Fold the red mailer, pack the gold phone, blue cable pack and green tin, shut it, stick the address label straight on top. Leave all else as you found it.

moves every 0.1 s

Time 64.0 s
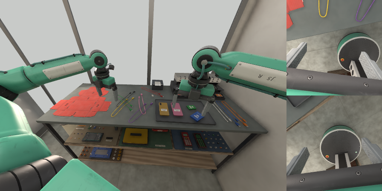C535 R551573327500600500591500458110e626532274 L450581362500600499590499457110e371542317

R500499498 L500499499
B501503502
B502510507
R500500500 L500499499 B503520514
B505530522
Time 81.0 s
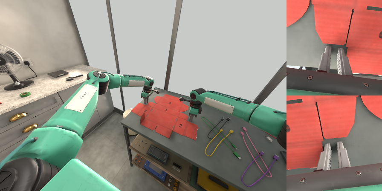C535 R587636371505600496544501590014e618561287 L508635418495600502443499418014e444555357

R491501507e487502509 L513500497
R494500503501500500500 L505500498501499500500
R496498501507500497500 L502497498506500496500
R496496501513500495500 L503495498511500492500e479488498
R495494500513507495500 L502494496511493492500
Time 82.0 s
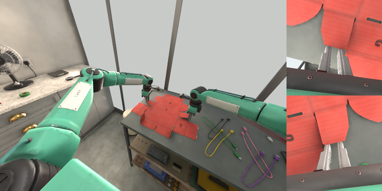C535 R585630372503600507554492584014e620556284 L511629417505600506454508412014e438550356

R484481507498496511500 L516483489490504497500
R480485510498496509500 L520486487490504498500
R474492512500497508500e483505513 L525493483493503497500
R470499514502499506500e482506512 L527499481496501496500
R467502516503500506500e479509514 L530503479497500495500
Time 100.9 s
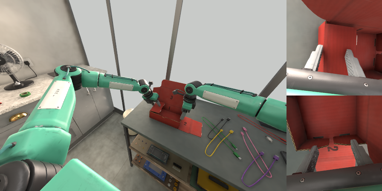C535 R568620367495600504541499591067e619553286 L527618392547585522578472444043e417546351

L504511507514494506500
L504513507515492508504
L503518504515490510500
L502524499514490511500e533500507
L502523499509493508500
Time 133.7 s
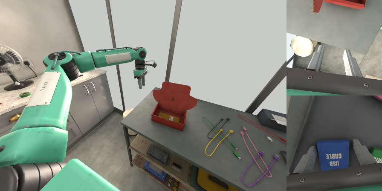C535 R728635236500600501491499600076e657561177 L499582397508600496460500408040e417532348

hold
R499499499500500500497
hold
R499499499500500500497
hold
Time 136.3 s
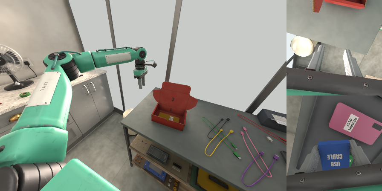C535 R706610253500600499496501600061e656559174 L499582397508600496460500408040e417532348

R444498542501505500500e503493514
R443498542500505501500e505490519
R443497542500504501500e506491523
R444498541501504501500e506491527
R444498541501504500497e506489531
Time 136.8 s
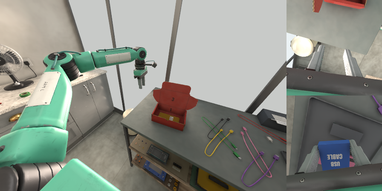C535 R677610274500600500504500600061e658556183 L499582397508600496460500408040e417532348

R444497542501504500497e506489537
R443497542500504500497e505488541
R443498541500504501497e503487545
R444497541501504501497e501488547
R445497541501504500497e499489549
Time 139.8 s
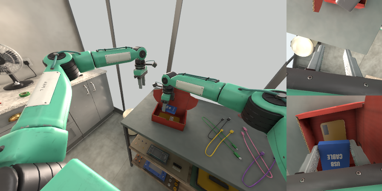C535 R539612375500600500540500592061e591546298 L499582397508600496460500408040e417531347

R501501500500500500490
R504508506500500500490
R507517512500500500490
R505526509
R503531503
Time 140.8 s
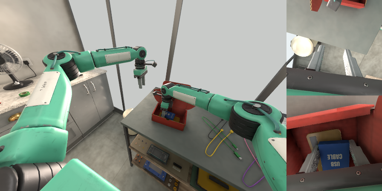C535 R540632379500600500540500592063e587558300 L499581397508600496460500408040e418531347

R501502499
R500499499
hold
hold
R500477499
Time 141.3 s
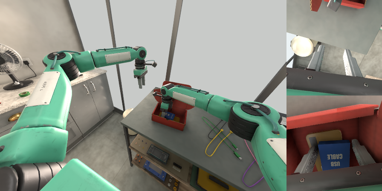C535 R540632379500600500539500592072e587559300 L499581397508600496460500408040e418531347

R500455499
R502443498e501471497
R506447494e505472495
R523459483e525474488
R540475471e546481479
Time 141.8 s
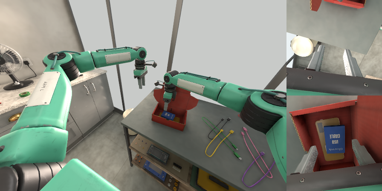C535 R544609376500600500539500592072e594545297 L499582397508600496460500408040e418532347

R552487464e556489473
R556494462500500501494e556492469
R557498462
R557501463
R557502464499499500500e544501464
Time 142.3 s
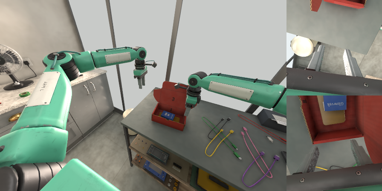C535 R572606358500600501539499592066e623540280 L499582397508600496460500408040e417532347

R557503464e540500462
R557502464e538502460
R556502464e535504459
R557502464e532505458
R557502464500499499500e529505456
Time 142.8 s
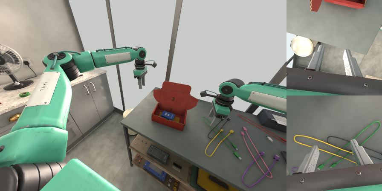C535 R602607341499600500538500592066e643541257 L499582397508600496460500408040e417532347

R556502464e526507456
R556502464e522506457
R556502464499499500500e519507458
R555502465e516508459
R556502465e514510458
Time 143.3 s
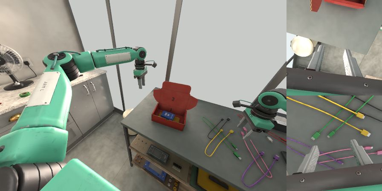C535 R631609323499600500537500593066e655544233 L499582397508600496460500408040e417532347

R556502465e511509461
R556502464e509509462
R555502464e506506465
R555502465500499500500
R555501465
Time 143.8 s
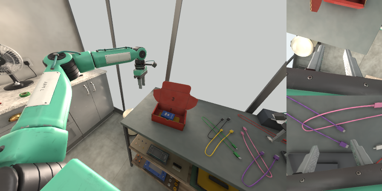C535 R661610305499600500536500593066e660548212 L499582397508600496460500408040e417532347

R555501465
R555502464499500499500e501506479
R555502465e500503483
R555501465500499499500e500503486
R555501465e500505489
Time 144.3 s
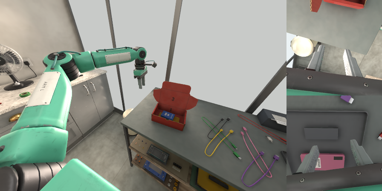C535 R691612288499600500535500594066e660552199 L499582397508600496460500408040e417532348

R555501465e500505494
R555501465e501504501
R554501465e501503505
R554502465499499500500e500502512
R554502465e501502521
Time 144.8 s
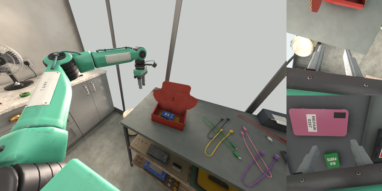C535 R721614270499600500534500594066e660554199 L499582397508600496460500408040e417532348

R550501468e501503527
R546500471e500505535
R533499479
R515499491
hold
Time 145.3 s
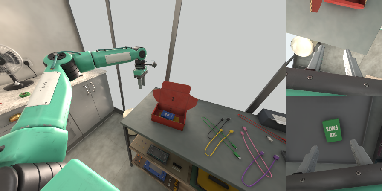C535 R741614257499600500534500594066e660556211 L499582397508600496460500408040e417532347

hold
hold
hold
hold
R497498500
hold
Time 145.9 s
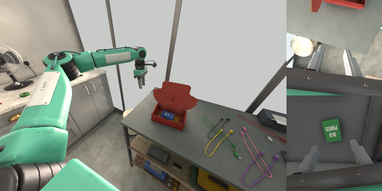C535 R741614258500600500534500594066e660556211 L499582397508600496460500408040e417532348

hold
hold
R495514500
R492530501
R492537500
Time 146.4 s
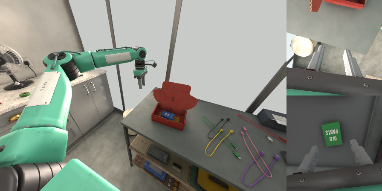C535 R740621258500600500534500594066e661558209 L499582397508600496460500408040e417532348

R494533500
R495529500
R497524500
R498514500
hold
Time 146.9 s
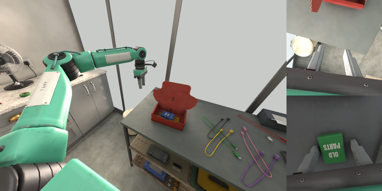C535 R738635259499600500534500594066e661564209 L499582397508600496460500408040e417532348

hold
R498500499500499500497
R498500499500499500497
R498500499499500500497
R498499499499500500497
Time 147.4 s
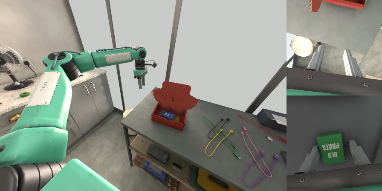C535 R738635259500600501534499594061e661564208 L499582397508600496460500408040e417532348

R498500499499500500497
R498500499499500500497
R499500499499500500497
hold
R499500498500500500497
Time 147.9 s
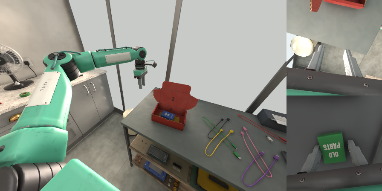C535 R739635259500600500534500594055e661564209 L499582397508600496460500408040e417532348

hold
R499499498499500500497
hold
R499499499499500500497
hold
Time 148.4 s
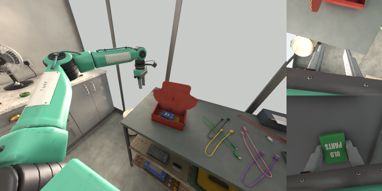C535 R738635259500600500534500594047e661564209 L499582397508600496460500408040e417532348

R498500499500500500497
hold
R498500499499500500497
R499500499499500500497
R499500499500500500497
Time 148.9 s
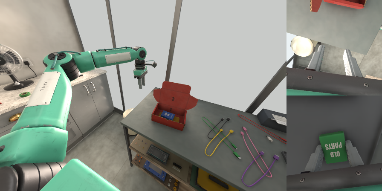C535 R738635259500600500534500594046e661564209 L499581397508600496460500408040e417532348

R499500499500500500497
R499500499499500500497
R499500499499500500497
R499496499500500500497
R499479500500500500497e500489502 Le502501501
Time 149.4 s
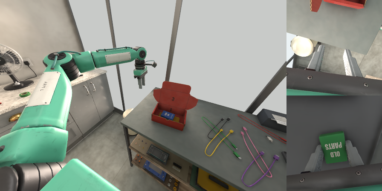C535 R738635259500600500534500594046e661564209 L499582397508600496460500408040e417532348

R498460501500500500497
R494449503500500500497
R488451507500500500497
R473462517500500500497
R457475526500500500497e500488483
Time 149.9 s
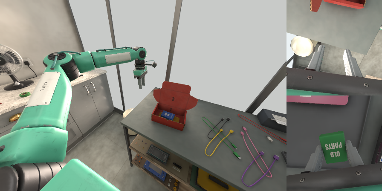C535 R733614263500600500534500594046e661555203 L499582397508600496460500408040e417532348

R447487531500501500497e499493483
R443493532500501500497e499497488
R442497533500501500497e500499496
R442498534500501500497e500496503
R441498535500500501497
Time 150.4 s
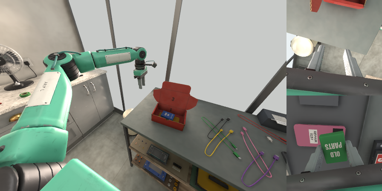C535 R705610279501600500535500594046e660553196 L499582397508600496460500408040e417532348

R441497534500500501497
R441498534500501501497
R441498534501501501497e500493520
R442498534e500492525
R442497534e499492528
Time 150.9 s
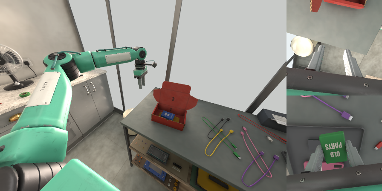C535 R674609296500600500536500593046e660550204 L499582397508600496460500408040e417532348

R442498534500501500500e498493533
R442498533500501500497e497493534
R442497533500500500497e495492538
R442497533501500500497e493491541
R443497534501501500497e491493543
